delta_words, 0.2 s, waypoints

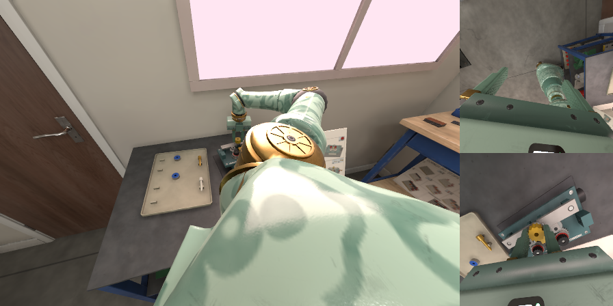R 41 477 627, 0 100 0, 100 0 4, 29. L -495 168 -293, -1 100 0, 27 0 96, 110. Base. Head -74 42. Camera 592, 0 67 74, 100 0 0

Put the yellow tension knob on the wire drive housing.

R down 1 away 1 cw 25 close 28 L right 0 B500500500
